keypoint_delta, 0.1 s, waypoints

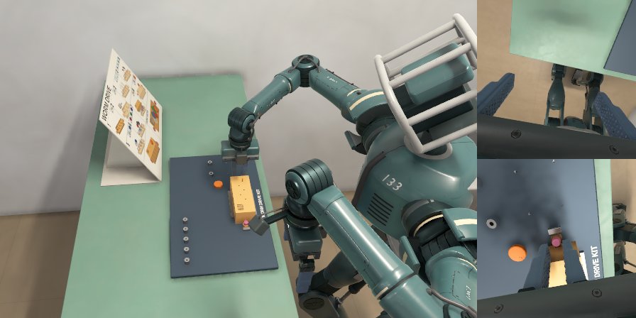R 24 987 1053, 0 100 0, 99 0 12, 18. L 125 720 530, 0 100 0, -11 0 99, 110. Base. Camera 1047, 1 66 75, 100 -2 0

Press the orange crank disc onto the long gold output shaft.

R490470500493500499507500501 L500500500 B500500500
